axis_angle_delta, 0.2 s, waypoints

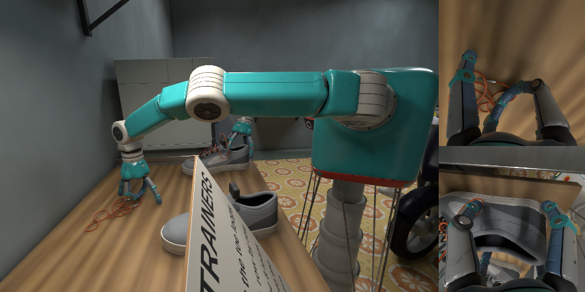R 419 34 65, 10 39 -92, -98 19 -2, 121, tips 0 -67 123, 67 0 123, 0 67 123, -67 0 123. L 602 404 12, 0 1 -100, 10 -100 -1, 0, tips 0 4 113, 76 0 122, 0 -5 113, -76 0 122. Base. Camera 100 817 364, 43 -85 -30, -89 -45 -3

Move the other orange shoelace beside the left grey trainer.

right position: -0.4 -1.5 3.6; rotation: -0.46 -0.88 0.08 0.1; gripper: 12.3; thumb: 0.0 -0.3 0.0; index: 0.3 0.0 0.0; middle: 0.0 0.2 0.0; ring: -0.2 0.0 0.0
left position: 0.0 0.0 0.0; rotation: 0.41 -0.35 0.84 0.1; gripper: 0.0; thumb: 0.0 -2.0 -2.1; index: 0.0 0.0 0.0; middle: 0.0 2.7 -3.0; ring: 0.0 0.0 0.0
base: 0.0 0.0 0.0
